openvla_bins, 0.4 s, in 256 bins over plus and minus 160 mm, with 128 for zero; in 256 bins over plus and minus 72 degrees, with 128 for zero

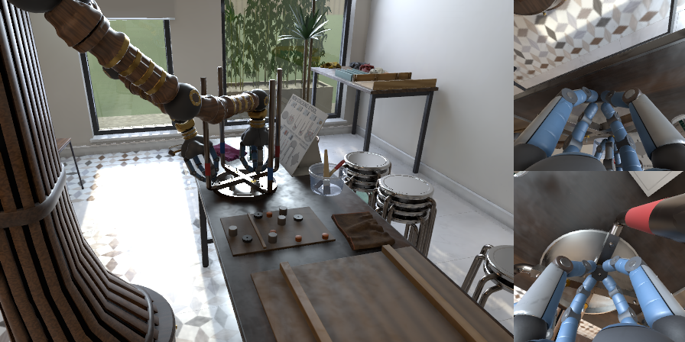R -1 -12 1560, -1 92 40, 20 39 -90, 24, tips 0 -21 178, 22 0 178, 0 22 178, -21 0 178. L -193 22 1559, 37 87 32, -54 -8 84, 16, tips 0 18 179, 18 0 179, 0 -18 179, -18 0 179. Base. Camera 685, 1 -92 -40

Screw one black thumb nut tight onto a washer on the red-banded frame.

128 128 128 129 122 125 14 128 118 133 143 128 136 129 142 135 113 130 137 128 128 128 128 128 128 22 128 128 128 128 128 128 128 128 128 128 128 128 128 128 128
